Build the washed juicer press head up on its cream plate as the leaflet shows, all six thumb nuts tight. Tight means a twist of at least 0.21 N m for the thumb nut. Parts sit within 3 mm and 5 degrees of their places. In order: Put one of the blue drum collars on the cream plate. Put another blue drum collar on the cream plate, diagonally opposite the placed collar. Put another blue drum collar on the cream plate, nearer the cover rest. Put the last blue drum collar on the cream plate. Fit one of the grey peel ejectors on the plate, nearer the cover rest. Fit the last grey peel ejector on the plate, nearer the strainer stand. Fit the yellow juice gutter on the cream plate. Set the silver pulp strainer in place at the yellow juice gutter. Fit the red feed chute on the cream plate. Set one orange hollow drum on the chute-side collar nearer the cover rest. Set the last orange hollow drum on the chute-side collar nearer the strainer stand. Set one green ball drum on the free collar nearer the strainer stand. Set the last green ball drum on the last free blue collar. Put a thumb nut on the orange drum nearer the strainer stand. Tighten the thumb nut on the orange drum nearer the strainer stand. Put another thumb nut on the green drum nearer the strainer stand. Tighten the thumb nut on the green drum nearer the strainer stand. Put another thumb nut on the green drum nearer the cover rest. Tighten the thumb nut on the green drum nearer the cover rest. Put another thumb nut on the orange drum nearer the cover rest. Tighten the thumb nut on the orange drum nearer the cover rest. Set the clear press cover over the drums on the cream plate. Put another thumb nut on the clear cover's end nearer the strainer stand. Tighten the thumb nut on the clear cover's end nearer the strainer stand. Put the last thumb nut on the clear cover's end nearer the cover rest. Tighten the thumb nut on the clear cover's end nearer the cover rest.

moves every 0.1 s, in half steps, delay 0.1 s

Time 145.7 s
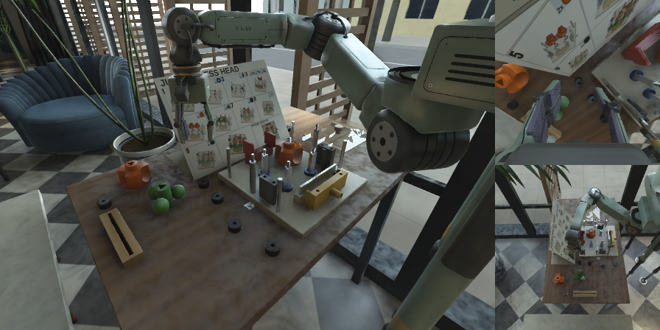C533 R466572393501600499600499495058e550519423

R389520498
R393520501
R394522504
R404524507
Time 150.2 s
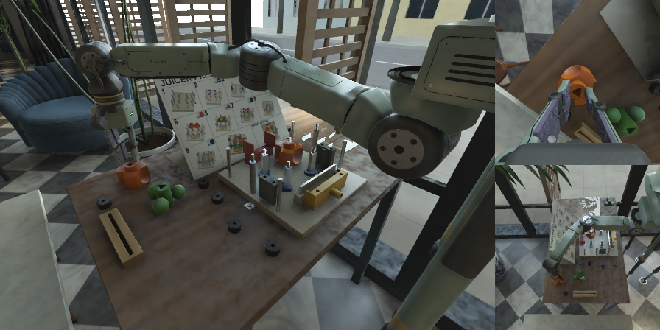C533 R420587393500600501600500495025e509531403

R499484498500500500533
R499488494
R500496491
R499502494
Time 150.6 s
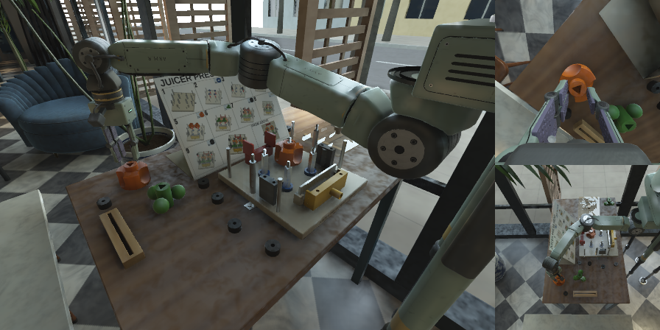C533 R419584392500600501600500495036e509530402

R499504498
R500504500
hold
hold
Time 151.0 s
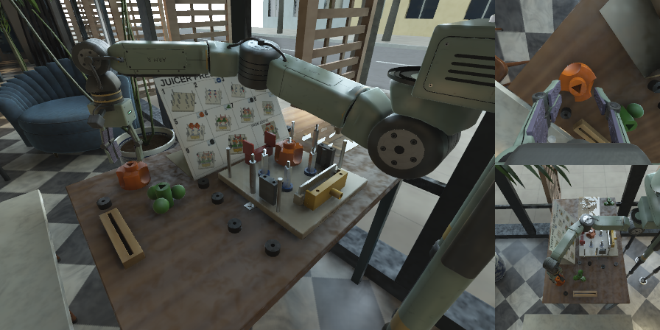C533 R419585392500600501600500495058e509531402

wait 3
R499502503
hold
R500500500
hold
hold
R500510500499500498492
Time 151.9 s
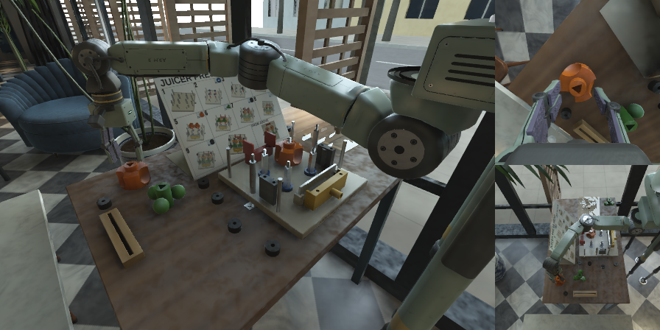C533 R419585392500600501600500495058e509531402

R500520500
R499528498
R500530500
R500524500
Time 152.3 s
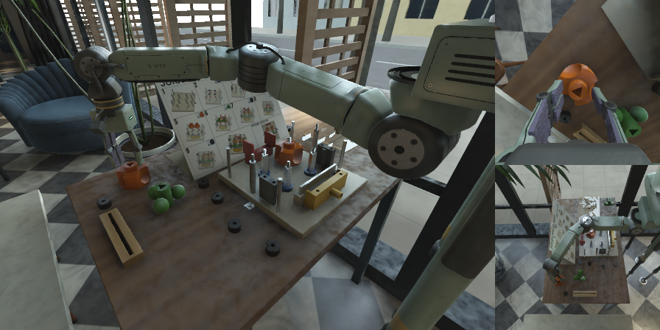C533 R419590392501600500600499495050e509533402

R500514500
hold
hold
hold
R500500500498500501475
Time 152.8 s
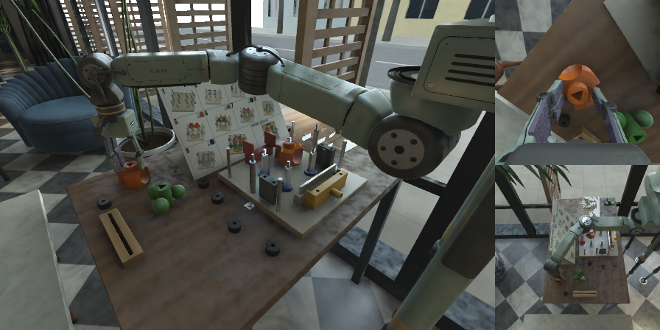C533 R419592392500600500600500495050e509534403

hold
R500500500500500500500
hold
hold
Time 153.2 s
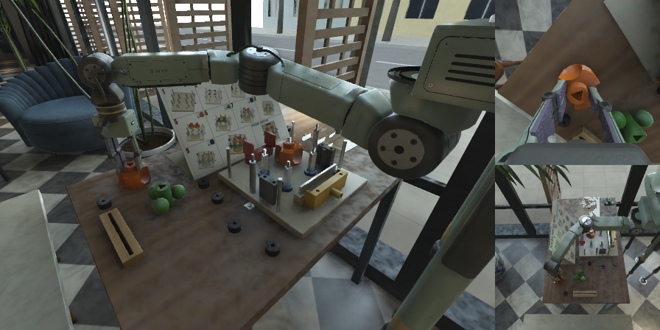C533 R419592392500600500600500495035e509534403

hold
hold
hold
R500498500
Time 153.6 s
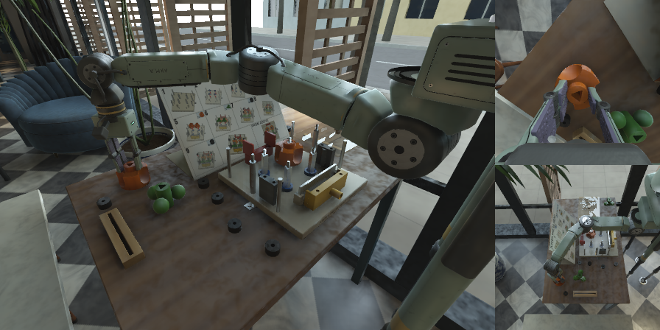C533 R419592392500600500600500495035e509534403

R500494500
R500484500
R500476500
R500476500
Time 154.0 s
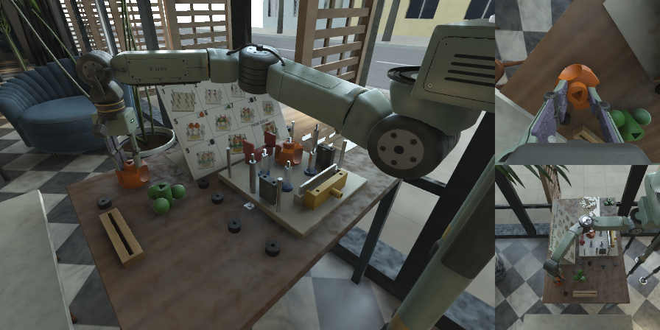C533 R419590392500600500600500495034e509534403

R500480500
R500488500
R500494500
hold
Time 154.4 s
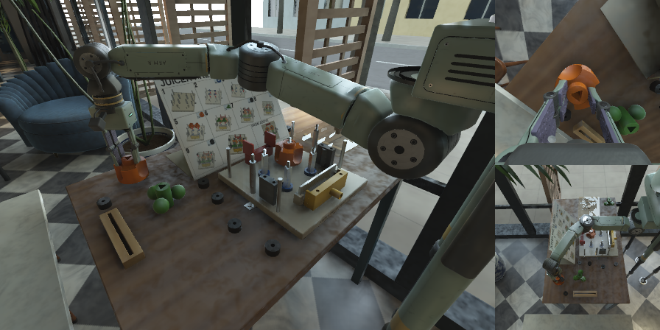C533 R419587392500600500600500495034e509532402

hold
R504486498
R508472498500502500500
R528454494500506500500
R552442489500510500500
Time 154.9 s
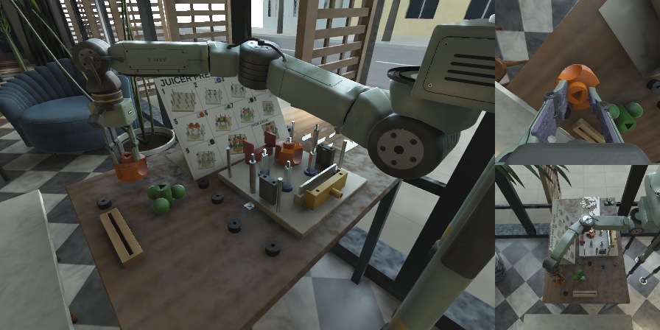C533 R420584391500600500600500495034e509530402

R577442485500514500500
R591446482500518500500
R600454483499520498500
R601460485498520496500
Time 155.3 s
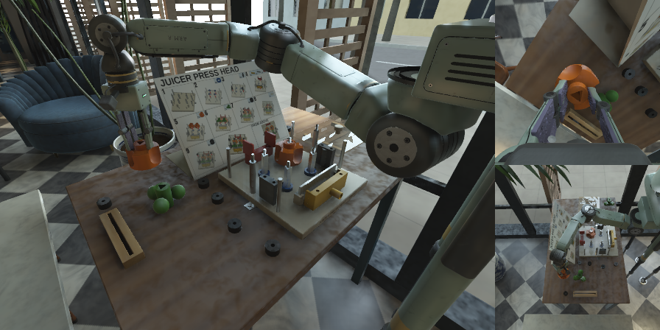C533 R435572388499600501599501485034e523522411

R602464486498522496500
R605468489499522498500e584486534
R609470494497522499500e585502536
R607474499497522499500e588500530
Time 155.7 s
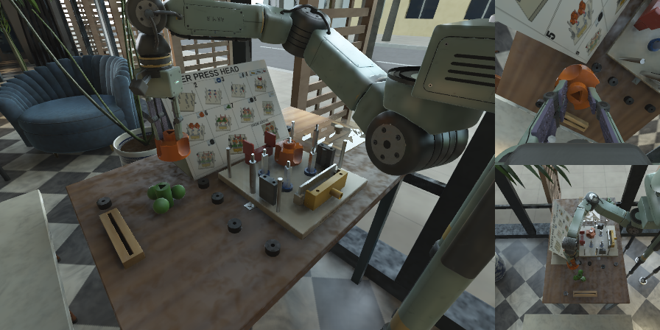C533 R457565385499600501595501470034e541516418

R606478502499522498500
R608480505499522498500
R607484508498520496500
R598490512498520496500
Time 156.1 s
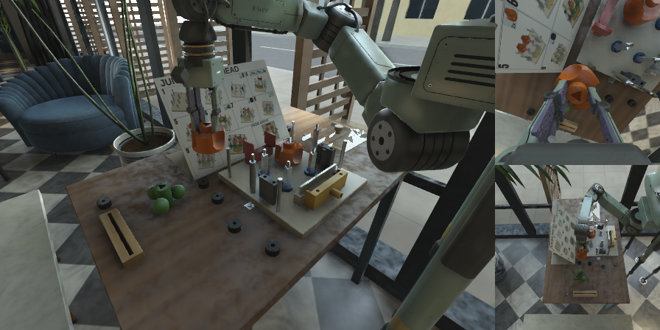C533 R480560385499600500589501455034e562514423

R590494514499518498500
R581498513499516498500
R574504512499516498500
R563512513499514498500
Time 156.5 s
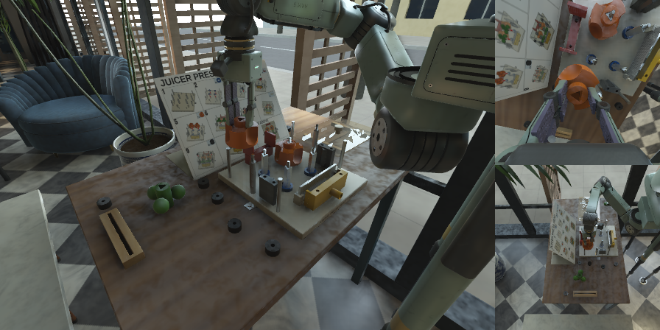C533 R500558388499600500582501443034e582515424

R553520511499510498500
R539524508499508498500
R524528504
R510528502500502500500
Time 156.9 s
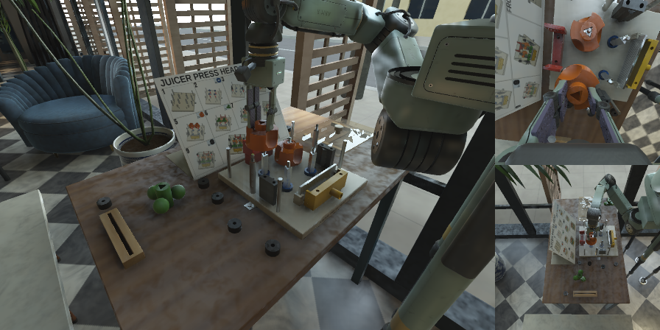C533 R512562390500600500577500436034e594518423

R503524501
R500516500
R500510500
R500504500
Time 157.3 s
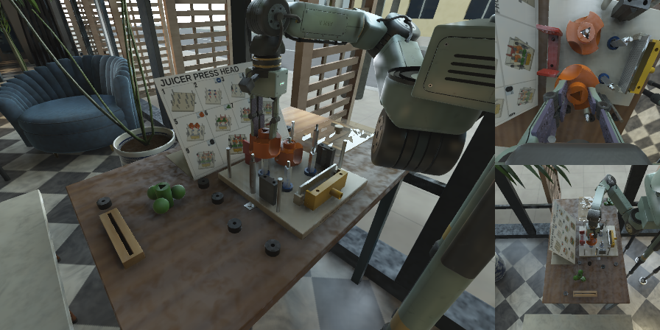C533 R513568391500600500577500436034e596521423

R500502500
hold
R500500500
hold
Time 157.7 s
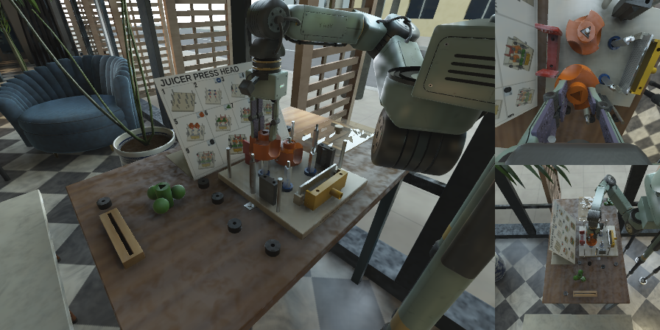C533 R513569391500600500577500436034e596521423

hold
R500502500
R502506499
R501510497
R499510498
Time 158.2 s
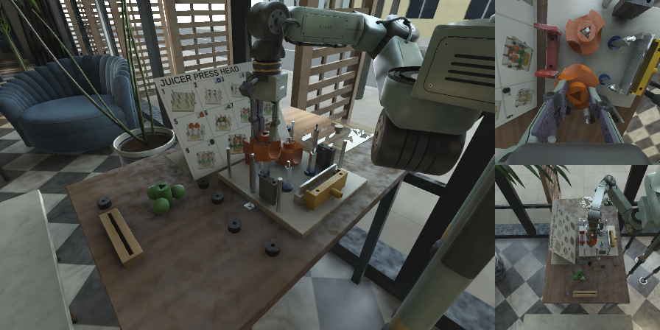C533 R513570391500600500577500436034e596522424

R500510500
R500508500
hold
R500500500
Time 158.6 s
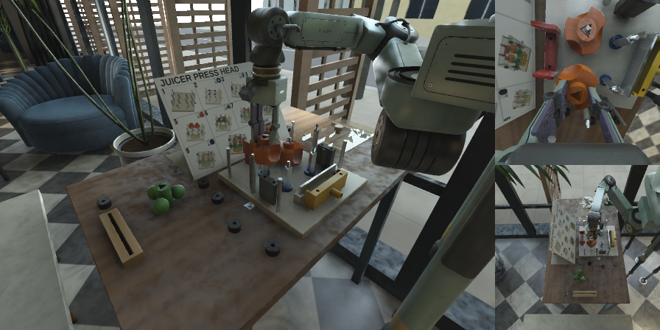C533 R513572390500600500577500436034e596523424

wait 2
R500506500
R500514500
R500526500
R500536500
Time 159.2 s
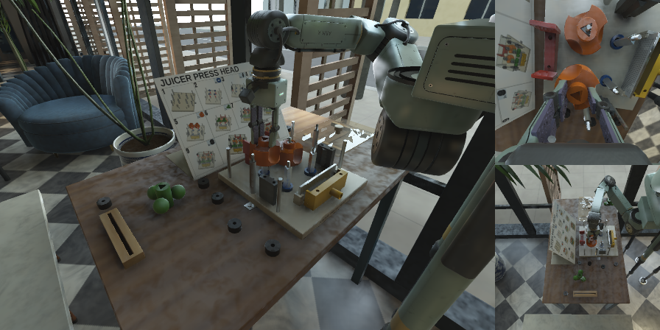C533 R513574390500600500577500436034e596524424

R500538500
R502536499
R502528499
R500520500
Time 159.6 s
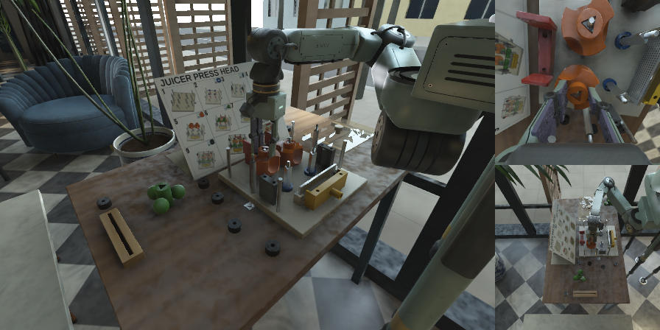C533 R513582390500600500577500436034e597527425

R500512500
hold
R500504500
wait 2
R500504500500500500517
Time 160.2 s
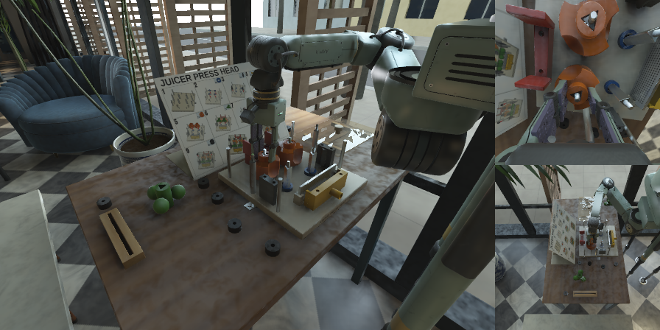C533 R513585390500600500577500436034e597528425

hold
hold
hold
hold
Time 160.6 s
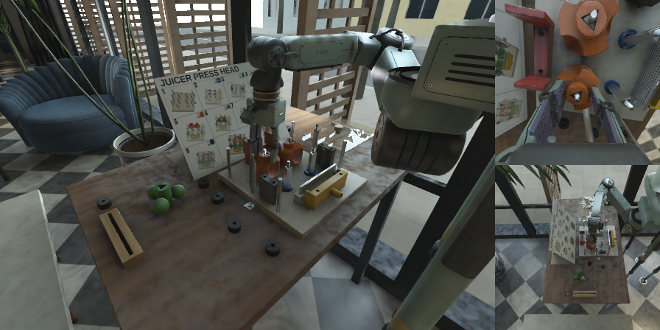C533 R513585390500600500577500436049e597528426

hold
hold
hold
R500488500
R498472501
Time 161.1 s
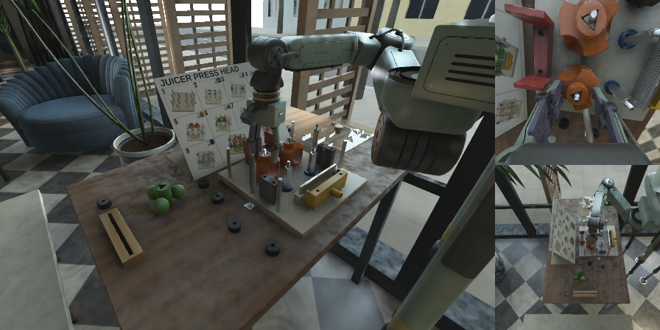C533 R513585390500600500577500436052e597528426

R492454497
R479446492500500500506
R450452481
R422464470
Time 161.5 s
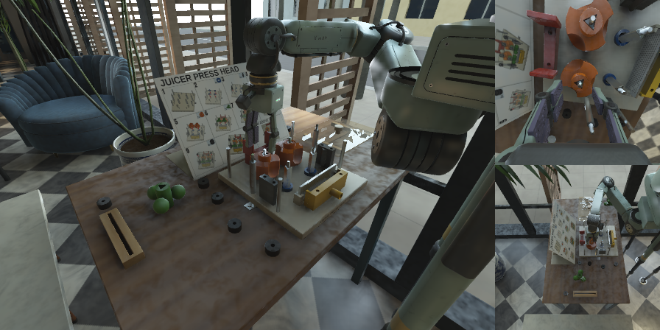C533 R510575389500600500576500436053e594524425

R404480463
R398494461
R398502461e377512499
R396508460e377524495
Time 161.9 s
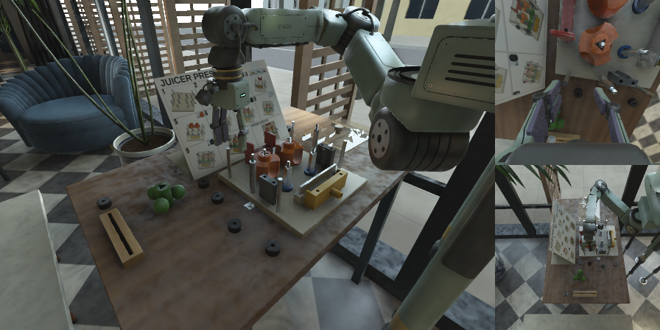C533 R489571381501600500577499436058e571517425

R396516460e384514483
R397522462
R404524463
R412526468
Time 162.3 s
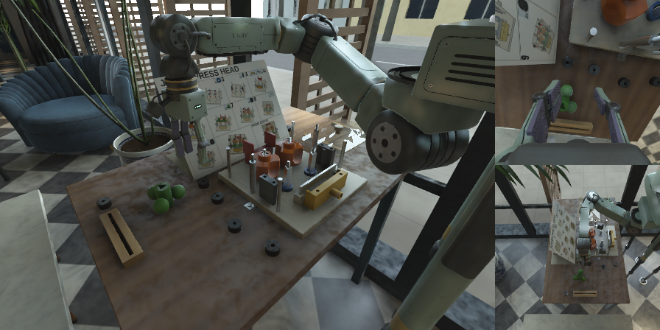C533 R467575373501600500577499436058e545520422

R424530473
R436532476
R458532484
R473530490
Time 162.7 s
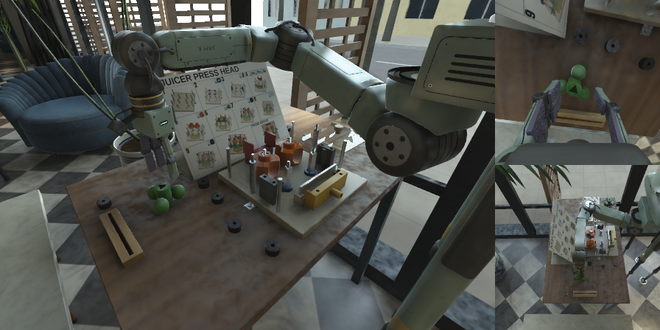C533 R452581367501600500577499436058e529523415

R488522497
R496516500
hold
hold
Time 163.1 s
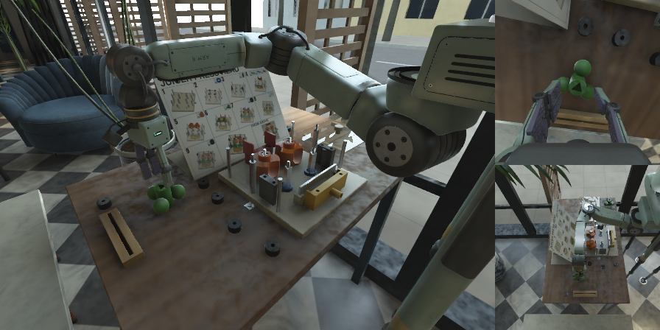C533 R449585366500600500577500436058e526525414

hold
R500508500500500500493
R500518500
R500526500
R500528500
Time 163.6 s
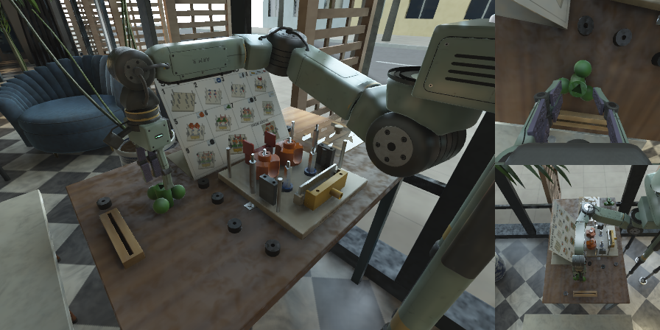C533 R449587366500600500577500436051e526526414

R500522500
R500514500
hold
hold
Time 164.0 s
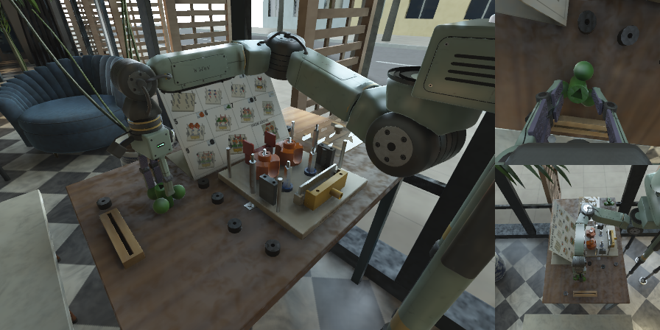C533 R449592366500600500577500436051e525528415

hold
R500500500500500500474
hold
hold
hold
